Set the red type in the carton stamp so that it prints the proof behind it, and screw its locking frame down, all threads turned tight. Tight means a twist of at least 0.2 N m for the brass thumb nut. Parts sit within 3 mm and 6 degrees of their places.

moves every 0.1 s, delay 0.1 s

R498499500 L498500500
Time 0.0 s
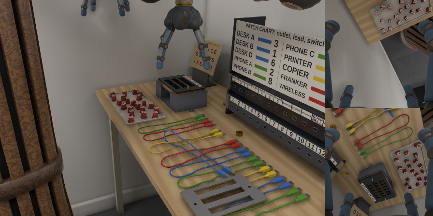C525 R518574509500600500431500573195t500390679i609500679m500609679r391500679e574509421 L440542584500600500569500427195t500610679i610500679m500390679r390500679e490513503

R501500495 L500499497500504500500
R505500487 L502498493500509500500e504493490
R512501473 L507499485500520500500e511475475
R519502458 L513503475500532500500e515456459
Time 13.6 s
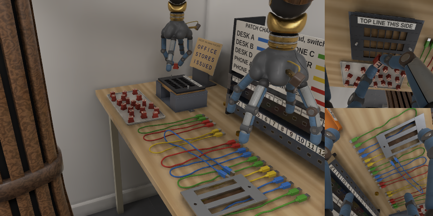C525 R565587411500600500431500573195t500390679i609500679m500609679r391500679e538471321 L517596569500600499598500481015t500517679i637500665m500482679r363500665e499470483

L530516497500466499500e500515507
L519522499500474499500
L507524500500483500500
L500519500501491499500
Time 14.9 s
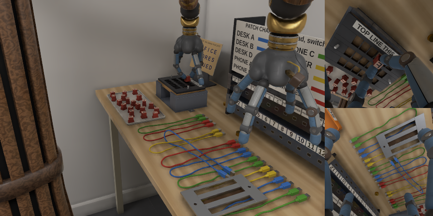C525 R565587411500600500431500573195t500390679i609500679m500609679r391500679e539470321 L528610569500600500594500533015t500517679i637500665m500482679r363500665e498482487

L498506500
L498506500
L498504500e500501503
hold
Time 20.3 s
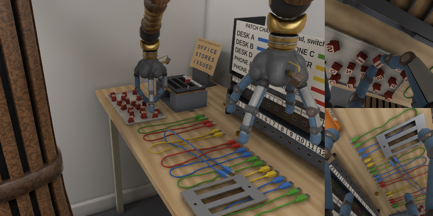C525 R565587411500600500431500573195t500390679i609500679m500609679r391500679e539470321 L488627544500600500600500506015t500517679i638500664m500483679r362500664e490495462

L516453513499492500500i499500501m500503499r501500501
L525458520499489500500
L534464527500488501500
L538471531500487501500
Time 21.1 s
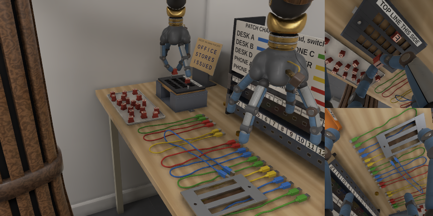C525 R565587411500600500431500573195t500390679i609500679m500609679r391500679e539470321 L516599565499600499593501538015t500517679i637500665m500483679r363500665e497475477

L526514522500490499500e501518525
L514523511501494499500e500520518
L504522503501497499500
L499514499
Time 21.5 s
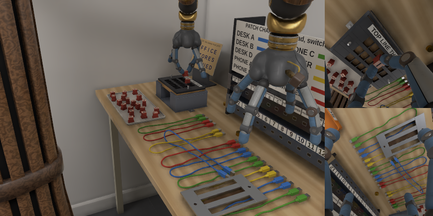C525 R565587411500600500431500573195t500390679i609500679m500609679r391500679e538471321 L526607574499600499587501550015t500517679i637500665m500483679r363500665e498483489

L498505499
L498502499
hold
hold
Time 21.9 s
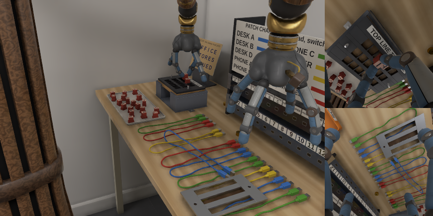C525 R565587411500600500431500573195t500390679i609500679m500609679r391500679e538470321 L526609573500600500587500550015t500517679i637500665m500483679r363500665e498484489

hold
L499500500499502501500
L499502501499503501500
L499504501
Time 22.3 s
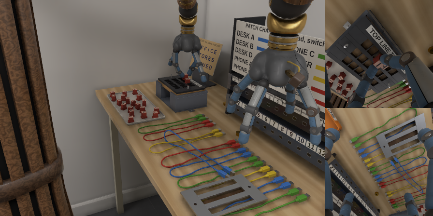C525 R565587411500600500431500573195t500390679i609500679m500609679r391500679e539470321 L526609573499600499588501548015t500517679i637500665m500483679r363500665e498484490

L499506500500501500500
L499507500
L498506500
L498503500
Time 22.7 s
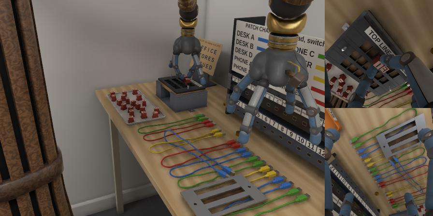C525 R565587411500600500431500573195t500390679i609500679m500609679r391500679e539470321 L526612574498600499588502547015t500517679i637500665m500483679r363500665e498486491

hold
hold
hold
Lt500499500m500501500
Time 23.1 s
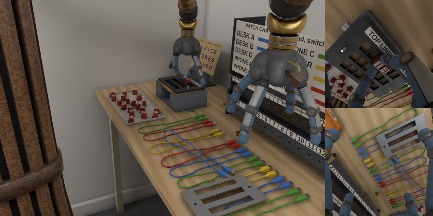C525 R565587411500600500431500573195t500390679i609500679m500609679r391500679e539470321 L526613574498600499588502547015t500517679i637500665m500482679r363500665e498487491

Lt500501500m500499500
L499500500t500501500m500499500
Lt500502500m500498500
Lt500503500m500497500
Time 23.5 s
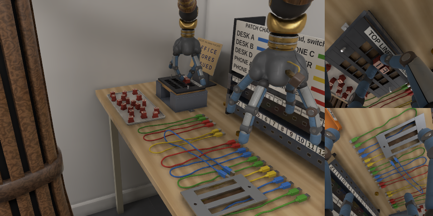C525 R565587411500600500431500573195t500390679i609500679m500609679r391500679e539470321 L526613574499600499588502547017t500518679i637500665m500481680r363500665e498487491

Lt500502500i501500500r499500500
Li504500496r495500496
Li506500495m500500499r494500495
Lr494500495
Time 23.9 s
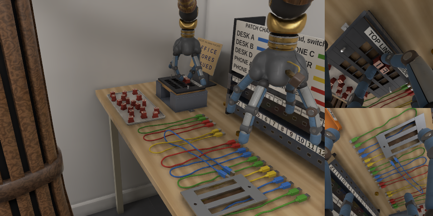C525 R565587411500600500431500573195t500390679i609500679m500609679r391500679e539470321 L526613574499600499588502547022t500520679i638500664m500479680r360500663e498487491

L498497500i505500496r495500496
L497489500500501499500i505500496
L493482498500503498500i504500496r499500499e502484495
L473482493501511498500
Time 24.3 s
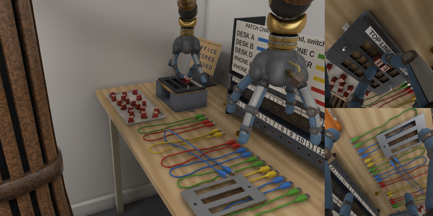C525 R565587411500600500431500573195t500390679i609500679m500609679r391500679e539470321 L526610574499600499589501546021t500521679i643500660m500479679r354500658e498486490

L451486487500519499500i504500496
L438495482500526501500r498500498e493516465
L436502482500530501500e483550453
L438507483500531500500e478559457
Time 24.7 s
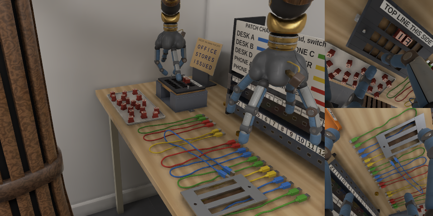C525 R565587411500600500431500573195t500390679i609500679m500609679r391500679e539470321 L502606566500600500599500510022t500521679i643500660m500479679r356500659e495489474

L442508485500530500500e480545470
L441511485500531501500
L437515484499533501500
L436518483499533500500
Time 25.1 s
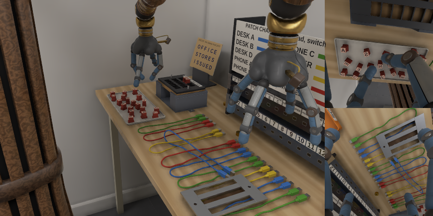C525 R565587411500600500431500573195t500390679i609500679m500609679r391500679e539470321 L480610560500600500595500469022t500521679i643500660m500479679r356500659e488503464

L439521484500533500500
L449524486500529500500
L462526490499523500500
L478524495499514500500
